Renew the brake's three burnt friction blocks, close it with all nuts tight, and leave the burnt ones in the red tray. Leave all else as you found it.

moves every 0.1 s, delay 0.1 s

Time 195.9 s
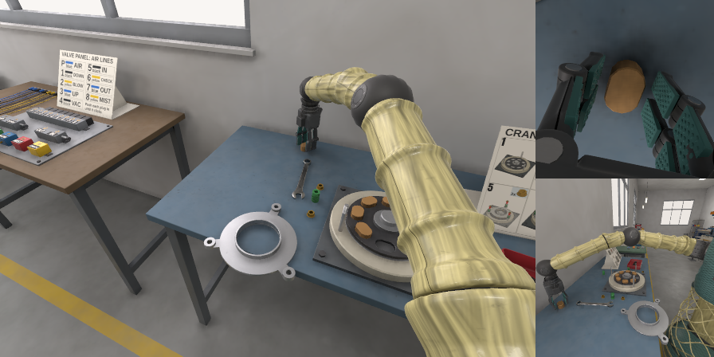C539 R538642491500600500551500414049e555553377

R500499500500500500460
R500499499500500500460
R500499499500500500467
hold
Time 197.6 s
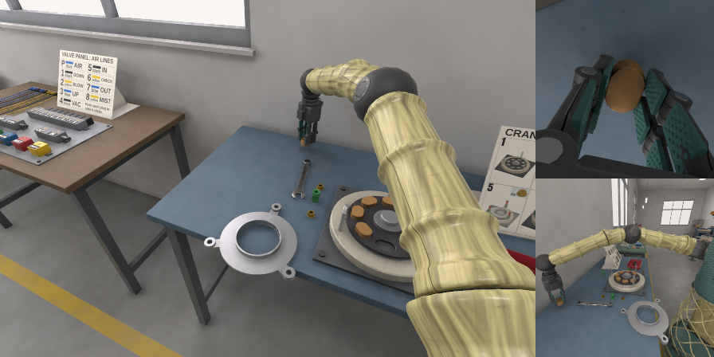C539 R538635491500600500551500414032e555549376

R500499500
hold
hold
R499499499
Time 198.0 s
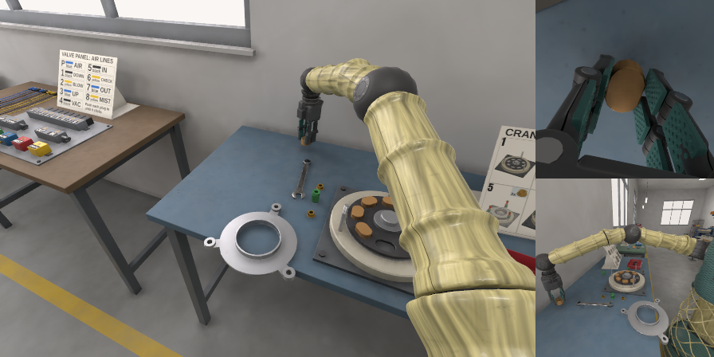C539 R538634491500600500551500414032e555549376

B497500499
B487500494
B473500488
B459501483
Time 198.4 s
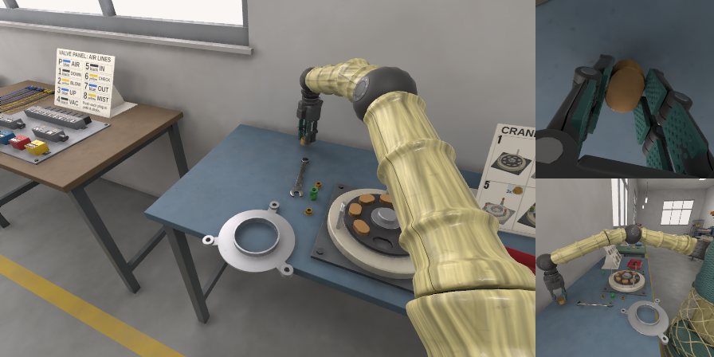C539 R538636491500600499551499414032e554548376

B449501478
R503493495 B443501477
B441501476
B443501476
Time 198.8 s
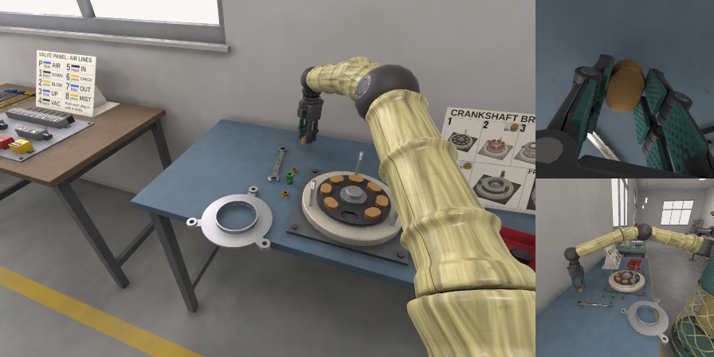C538 R538633492500600500551501414032e553548380

B449501479
B459501483
R497498500 B472501489
B486500495
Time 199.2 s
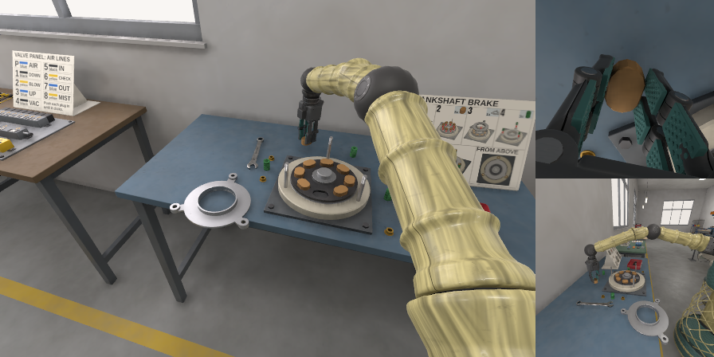C538 R538634492499600500551501414032e554548378

hold
hold
hold
hold
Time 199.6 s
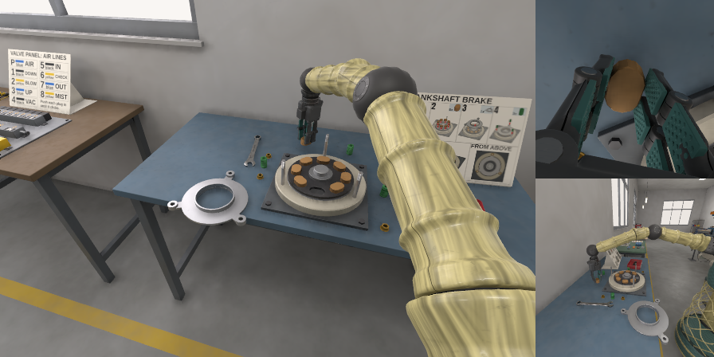C539 R538635491500600500551500414032e555549375

hold
hold
hold
hold
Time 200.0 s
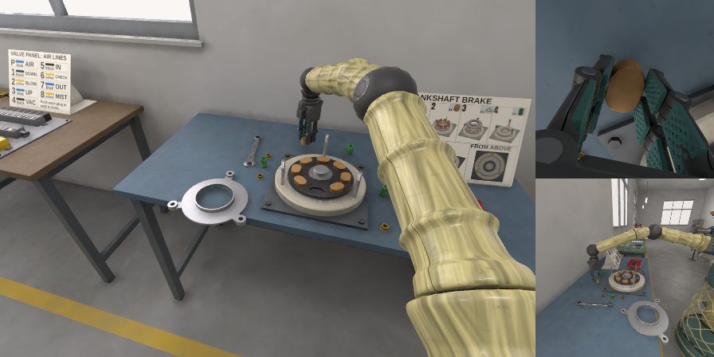C539 R538634491500600500551500414032e555548376

R499490499500501500500
R500480499500502500500
R500465496500506500500
R500455491500509500500
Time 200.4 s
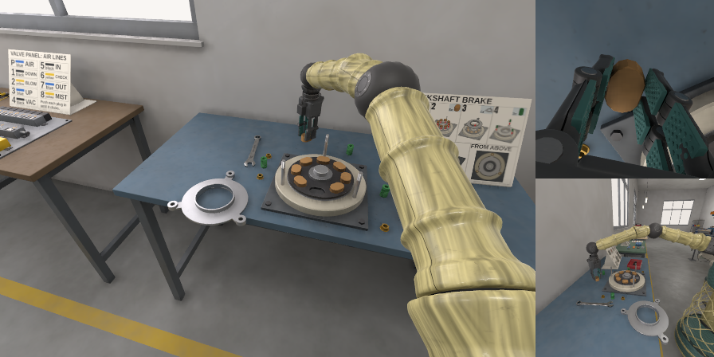C539 R538629491500600500549500413032e555546375

R499449482500512499500
R499453472500513499500
R499463460500514500500
R500474451499513500500
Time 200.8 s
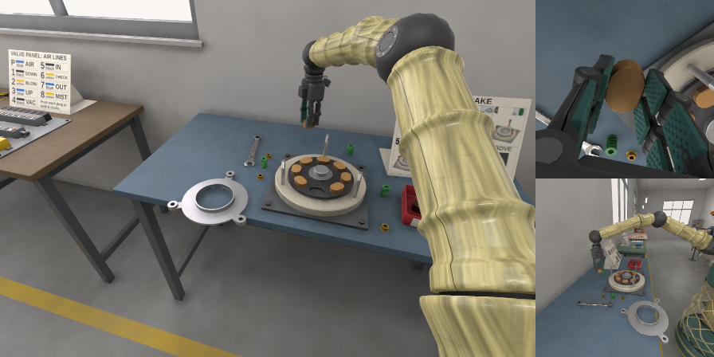C539 R538609482500600501533501406032e558527368

R500484446499512500500
R499492445499511500500
R499497444499511500500
R499499443499510500500
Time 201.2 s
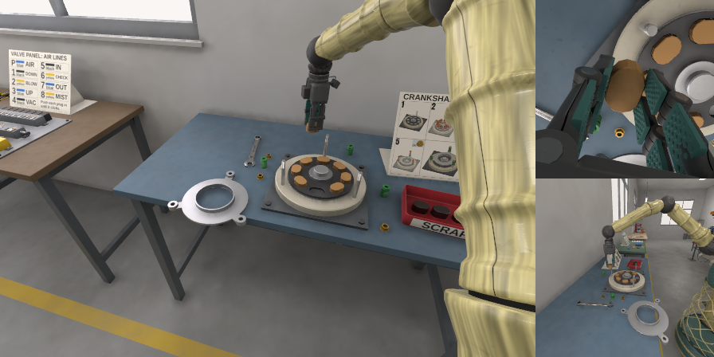C539 R538604459500600501515501401032e565502354

R499499444499510500500
R499500444499510500500
R499500444499510500500
R499500444499510500500
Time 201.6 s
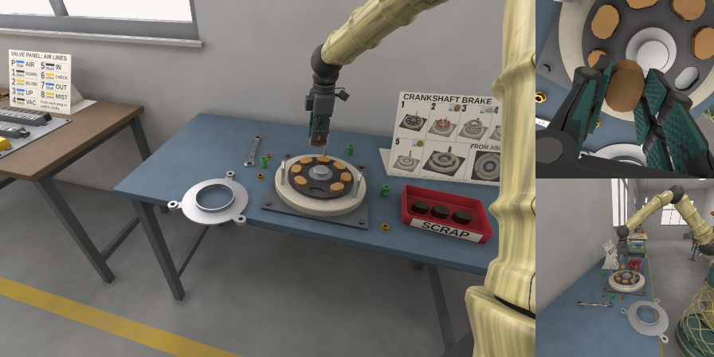C539 R538604435500600501500501400032e568485339

R499505445499511500500
R499513450499512500500
R499527463499512500500
R499537477499511500500
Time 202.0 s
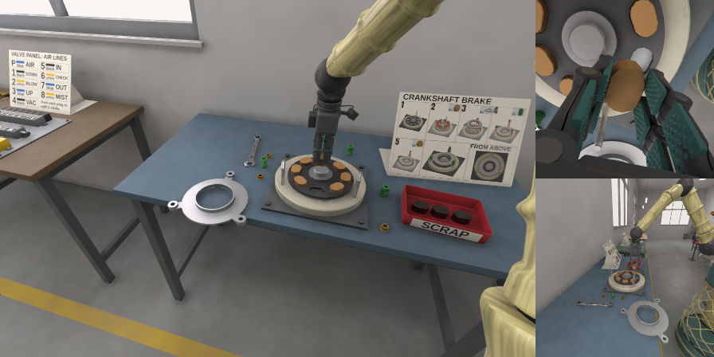C539 R537608413500600501483501401032e567474326

R500534490499508500500
R500524497499505500500
R500511499500502500500
R499503499
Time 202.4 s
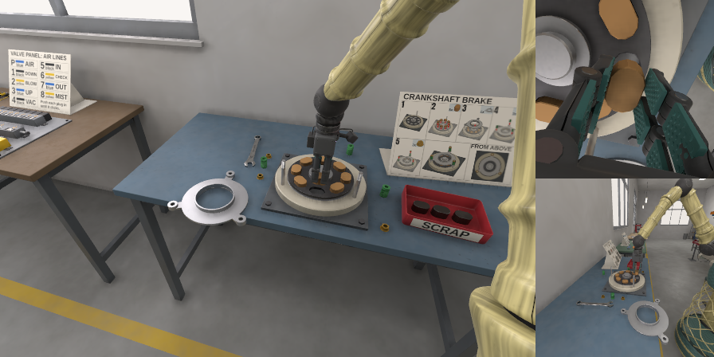C539 R537621409500600500473500404032e562476330

hold
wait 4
R500500499
hold
hold
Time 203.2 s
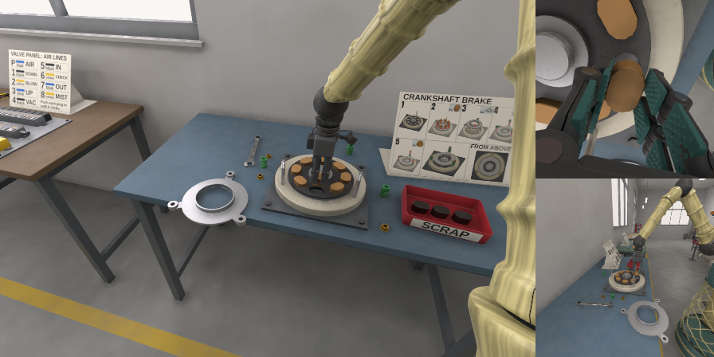C539 R537621409500600500473500404032e562476330

hold
R499506500
R499513500
R499518501
R499517501
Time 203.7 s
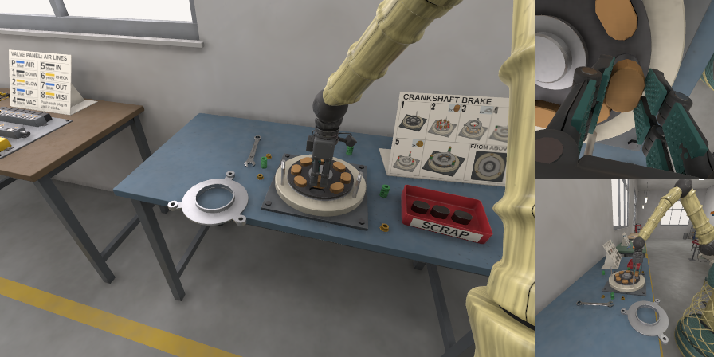C539 R537624409500600500473500404032e562478332

R499514500
R499510499
R499509499
R500509500
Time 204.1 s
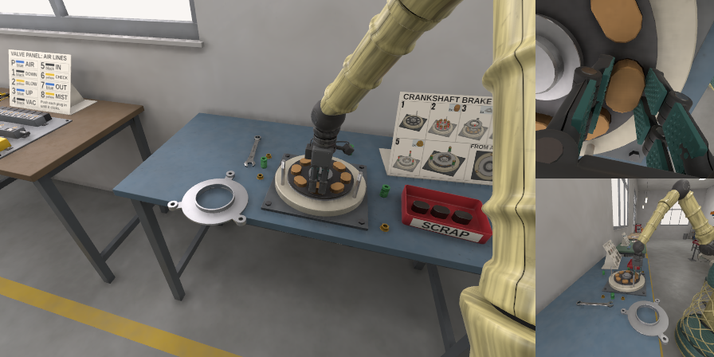C539 R537630409500600500473500404032e560481336

hold
R500501500
hold
hold
R500501500500500500510
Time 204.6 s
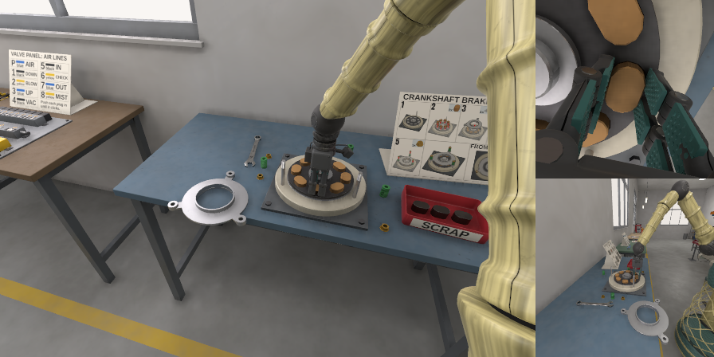C539 R537632409500600500473500404032e560482337

hold
hold
hold
R500496500
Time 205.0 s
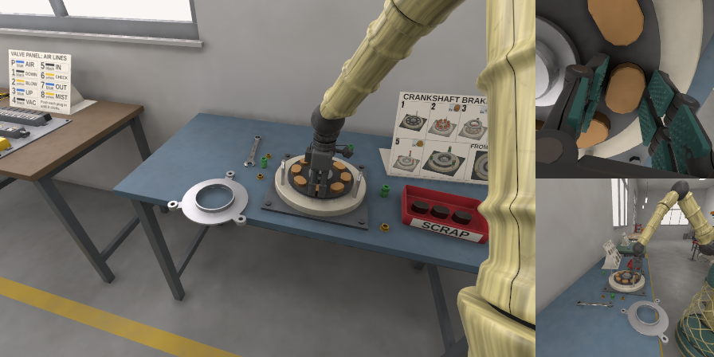C539 R537633409500600500473500404042e560482337

R500488500
R498477499501499498500
R495468497502497495500
R493471497502497495500e486484482
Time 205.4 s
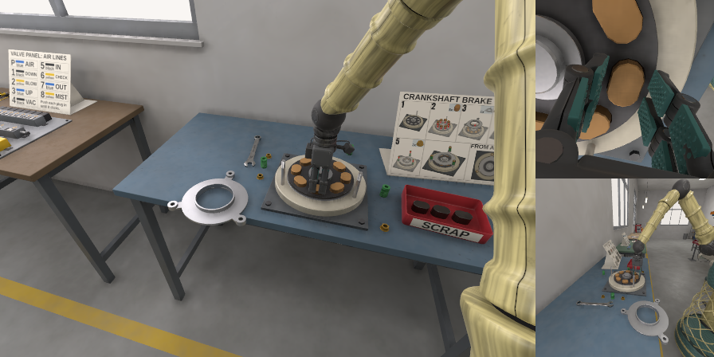C539 R537628409501600501473501404042e559479334

R495484498e504494492
R500497500500500499500e518503501
Re524506505
Re526507505
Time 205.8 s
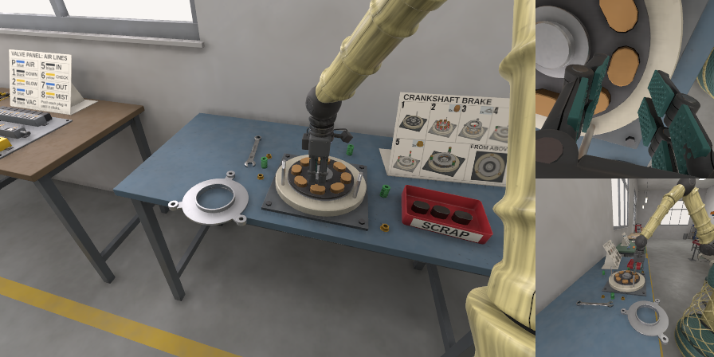C539 R535620408506600503476504403042e560475329

R498499500500500499508e525507504
R492498497503496493500e499501500
R484496494507491483500e463491494
R474494490511488476500e437487491
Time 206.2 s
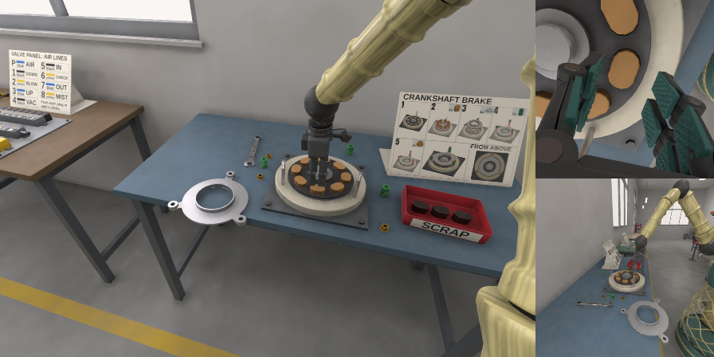C539 R534620408509599504478506403050e566477330

R470495489514487474500e427489490
R471498489514487475500e427496491
R474501489513487475500e432503494
R472501489512487474500e441510499
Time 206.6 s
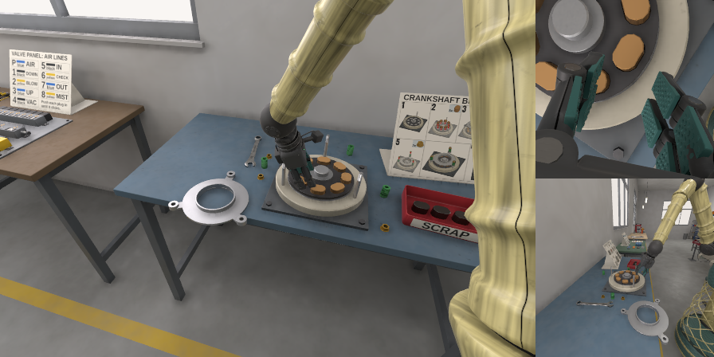C539 R524619404541588526502528404050e540473327

R470500489512488474500e450516506
R470501489512488475500e457522512
R471502490512489476500e456525512
R469502489512489476500e440527501
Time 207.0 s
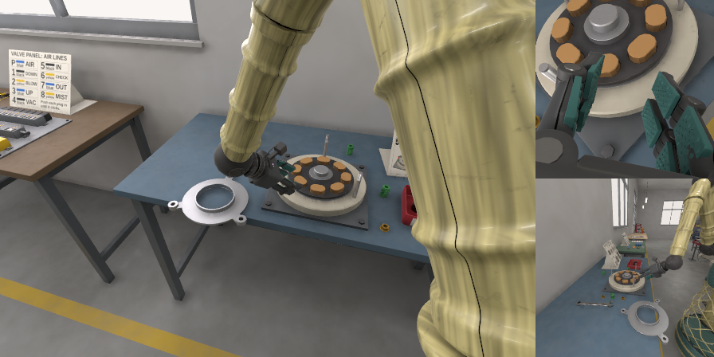C539 R512619399562561549532538413050e518479329

R465503487511489476500e437530499
R462504485511488476500e450534507
R463506485510488477500e459539513
R461509484510488479500e466542516
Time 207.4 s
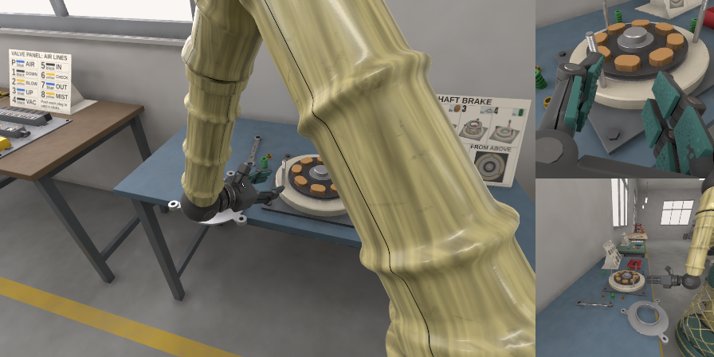C539 R497620394567528568559536427050e496492331

R454510481509487480500e469543516
R451512480506487482500e473543514
R452515481504487484500e475539510
R453518481501487487500e480536510
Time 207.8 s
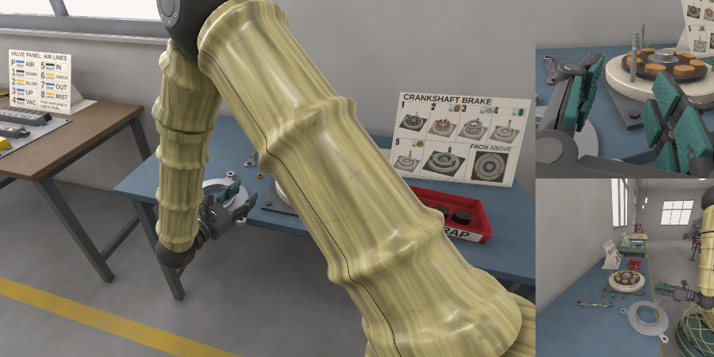C539 R478624387557501582579524444050e482509337

R452519481498487490500e482530506
R453520482496487491500e488528508
R455523482494487492500e489527507
R464525487494490494500e496528512
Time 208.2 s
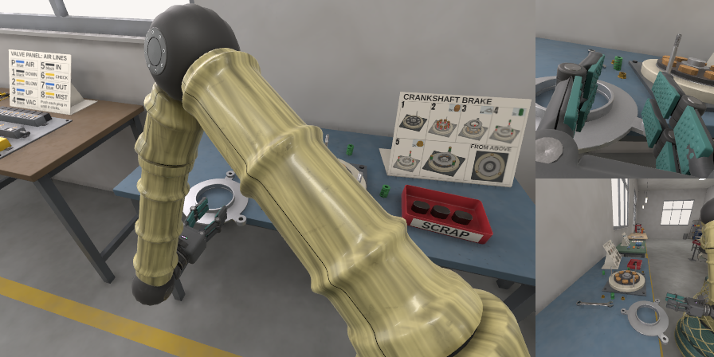C539 R457632378540495592592510461050e475523340

R474525494495493495500e497526511
R487525502497495496500e495522507
R495524507498497498500e494518504
R500522508e496517504
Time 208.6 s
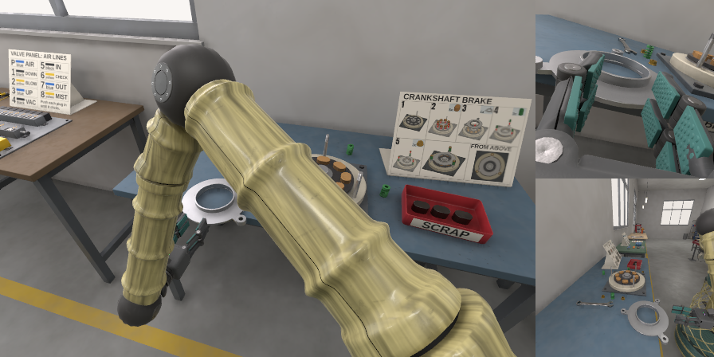C539 R445642375529499596596501471050e472534344

R502518508e498514504
R502511505e499510503
R502504502
R501501500
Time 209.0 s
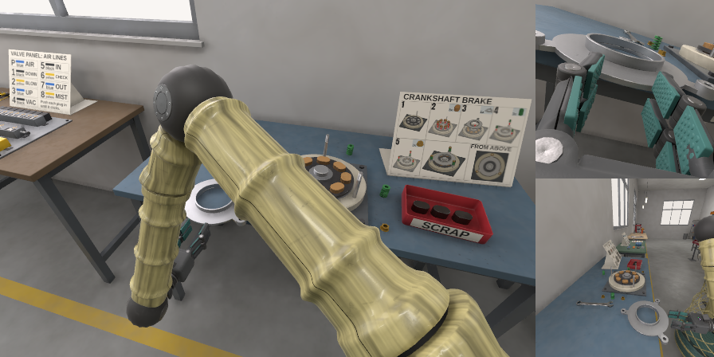C539 R445650378528500596596500472050e471540345

hold
hold
R500499502
R500499506
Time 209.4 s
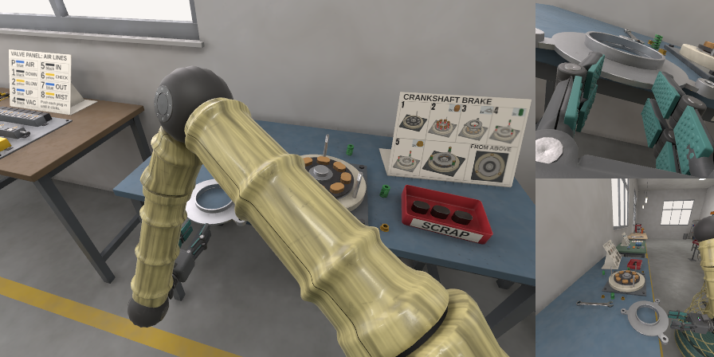C539 R445650379528500596596500472050e471540346

R501499509
R502499509
R503499508
R503500507
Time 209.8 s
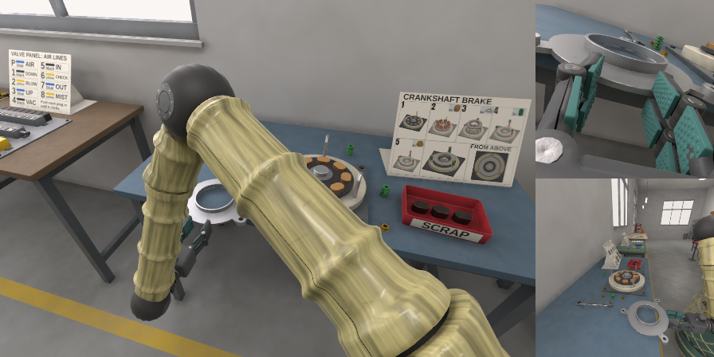C539 R446650382528500596596500472050e472539346

R502500505
hold
hold
R500500501
R501500506e504501503
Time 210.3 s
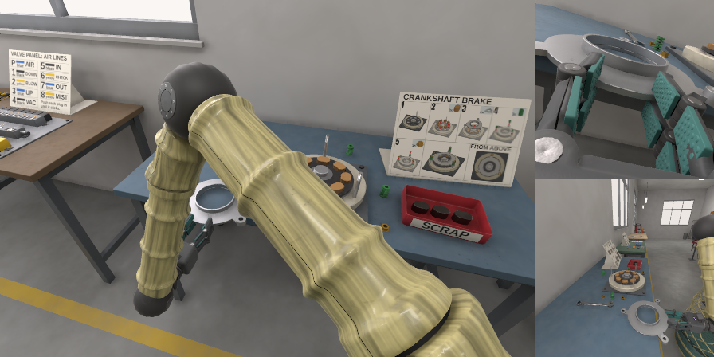C539 R446650384528500596596500472050e472539346

R502500511e506501505
R503500513e505501504
R504500513e504500503
R503500511e503500502
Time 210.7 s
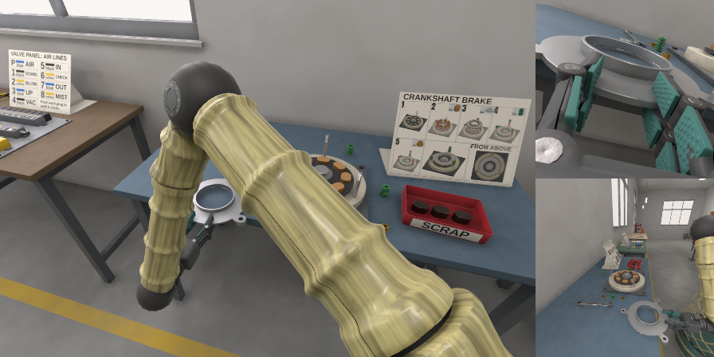C539 R447650388528500596596500472050e474539348

R502499509501499499500e501501501
R501499504504499499500
R500499500506500498500
R500496499506500498500
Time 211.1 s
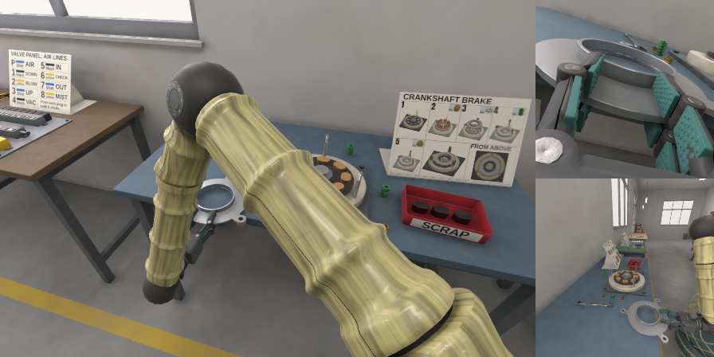C539 R448650392527497596596500473050e474540348

R500492499506500498500
R500486500505500498500
R500475500e502485496
R501461500e506473494
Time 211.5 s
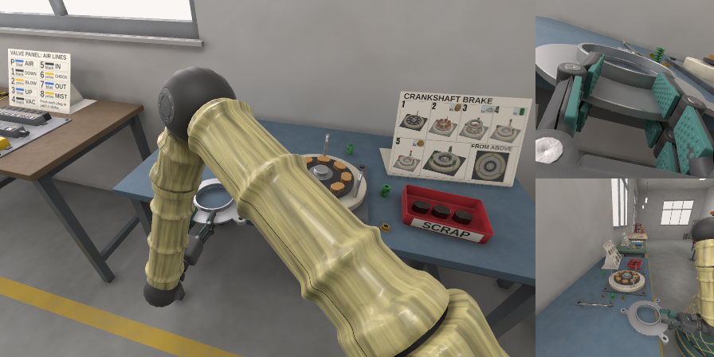C539 R448648391527492596596500473050e472540346

R502450501e508463489
R505443502e510457486
R508441502e513457485
R517444503e516459486
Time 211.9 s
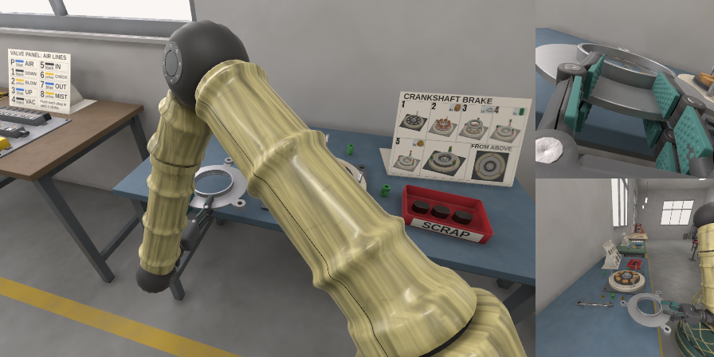C539 R449628391527494596596499473050e482518342

R525449505e519462487
R535456508e522467490
R543465509e524473493
R549475509e523481497
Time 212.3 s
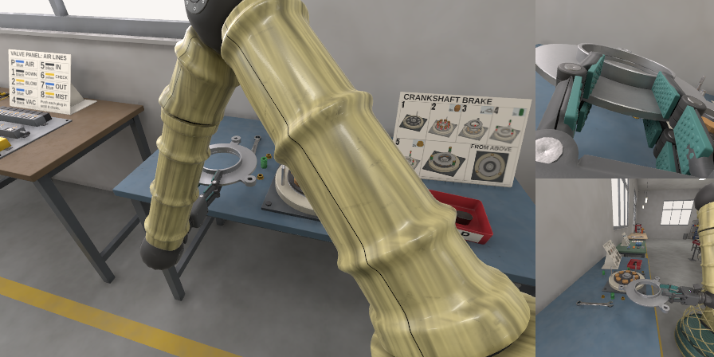C539 R461609394526494596597500474050e495501339

R552482509507501499500e521487501
R553489509e507490495
R552494510e496492490
R551494509e501497496
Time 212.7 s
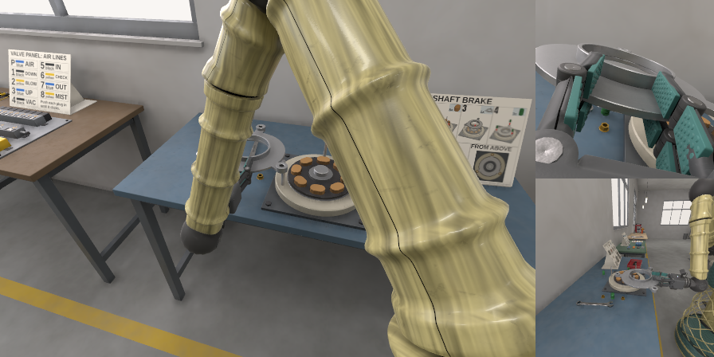C539 R480605397525493596597500475050e503495338

R553494509e510500504
R555496509506502498500e510503507
R554496509e494503500
R552495509e493504500
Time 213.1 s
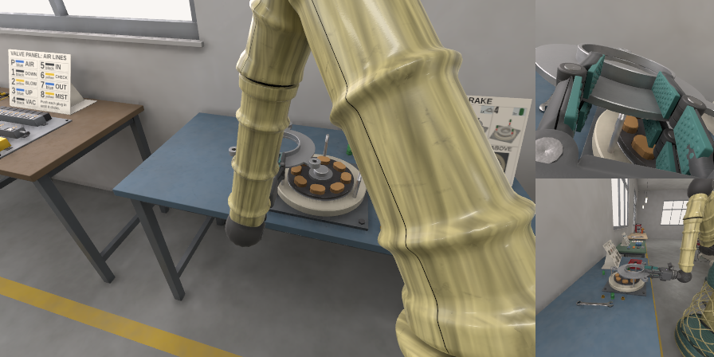C539 R503604402526493596597500474050e510491338

R551494509507501498500e505506507
R552495509e514508513
R551498509506502498500e503510511
R537503506e484518511
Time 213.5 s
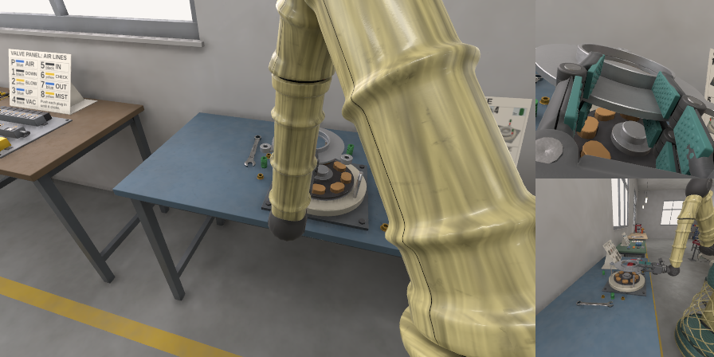C539 R526604406525492597597501475050e516489338

R522510503e481526516
R509514501
R504514501
R500506500
